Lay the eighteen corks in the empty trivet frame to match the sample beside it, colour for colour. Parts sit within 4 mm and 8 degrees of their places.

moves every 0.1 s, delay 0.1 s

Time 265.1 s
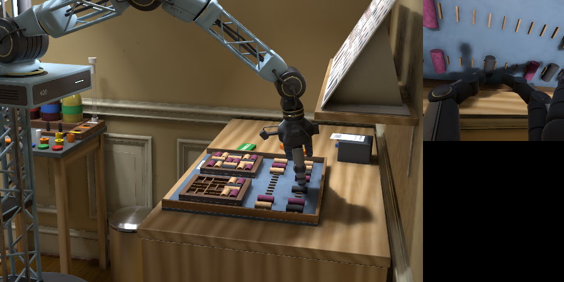C516 R567645647518598507511491599027t500474676i530622660m500524678r470625657e459510640

hold
hold
R498501499500505500500
R497504497500509500500
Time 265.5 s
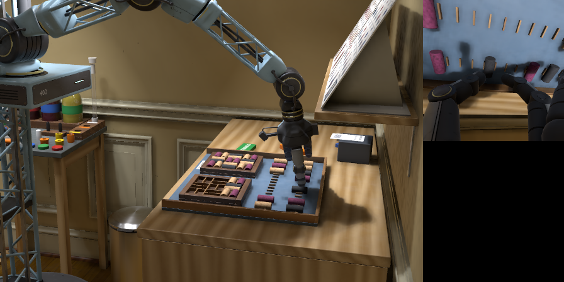C516 R567645647518598507511491599027t500474676i530622660m500524678r470625657e458510639

R497508497500509500500
R498511497500507500500
R498512498
R499510500
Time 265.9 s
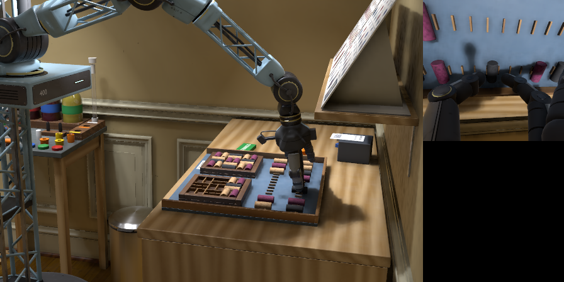C516 R566649645519598505523491597027t500474676i530622660m500524678r470625657e459510641

R500507501
Rt500502500i500503497m500499500
R500502500t500505500m500496500
Rt500505500
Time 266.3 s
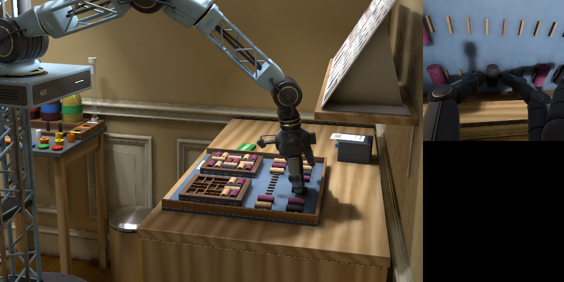C516 R566652646519598505523491597026t500474676i530621660m500524678r470625657e460512641

Rt500505500m500496500
R500500500t500505500m500496500
Rm500496500
Rt500501500m500499500
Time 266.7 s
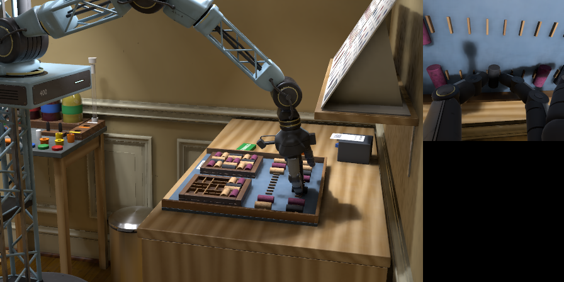C516 R566652646519598505523491597017t500480676i530621660m500520678r470625657e460512641

R500498500t500502499i500501499m500496499r500497502
R499490500i500499501r500495504
R495480501501500501500t500504499i500498502m500495499r500495504
R483470504502500501500i500498501m500495498r500492506
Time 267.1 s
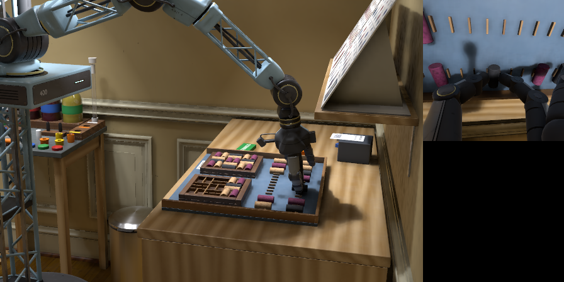C516 R565649646519598505523491597015t500480676i530619662m500519678r470621660e460511641

R468466507503500502500i500498501r500492506
R452475510504500503500i500499501r500493505
R441490512504500503500i500495504r500496503
R436500513505500503500
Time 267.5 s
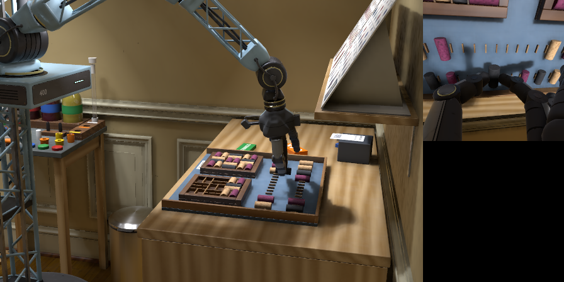C516 R550638649517598509523488596015t500481676i530618663m500519678r470613666e451497639

R436501514505500503500i500499501r500498501
R436500514505500504500
R439502513505500504500
R448505511504500503500
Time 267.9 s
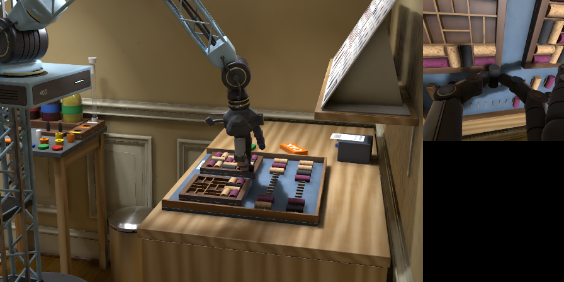C516 R524638654513598515524483595015t500481676i530616665m500519678r470610668e440483634

R458508509503500502500
R474510506502500502500
R488509502502500502500
R498506500
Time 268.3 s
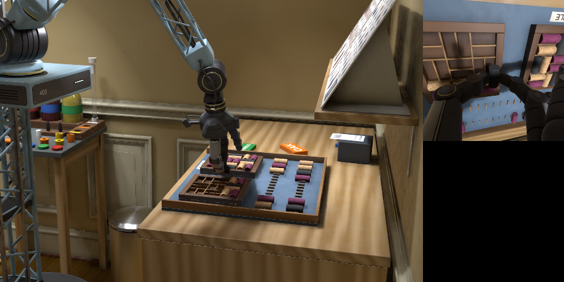C516 R509641657511598518525480595015t500481676i530616665m500519678r470610668e434479631

hold
hold
hold
R500506499
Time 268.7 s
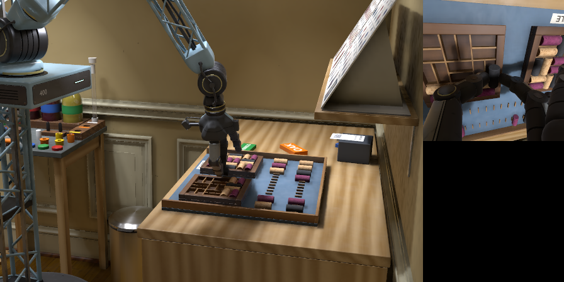C516 R509642657510598519525479595015t500481676i530616665m500519678r470610668e434480630

R500511499
R500511500
R501507500
R501504500
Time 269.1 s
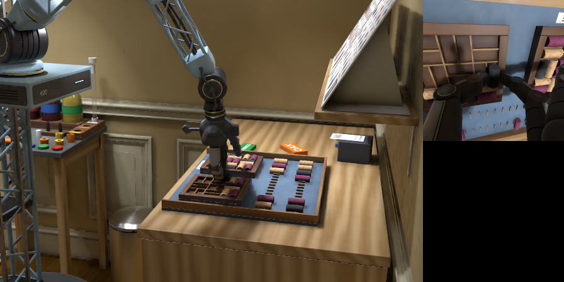C516 R509646657510598519525479595015t500481676i530616665m500519678r470610668e436483630

R502502500t500502499i500501499m500497499
R502503500t500501500i500501500m500499500
R500504500t500499500m500501500
Ri500501500
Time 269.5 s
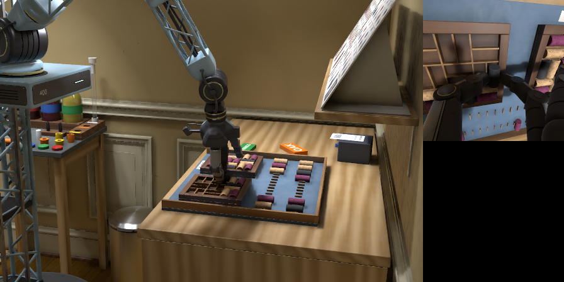C516 R509648657510598519525479595015t500481676i530615665m500519678r470610668e437484630

Rt500498500m500502500
Rt500498500
Rt500497500m500503500
Rt500496500i500504496m500502500r500507495
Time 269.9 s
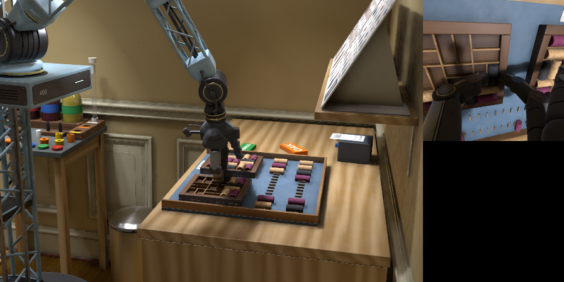C516 R509648657510598519525479595019t500479676i530615665m500521678r470610668e437484629

R500498500t500498500i500506495m500501500r500510493
R503489502t500496500i500505496m500503500r500510493
R509480506499500500500i500505496r500508494
R525479517497500499500i500505496m500502500r500505496
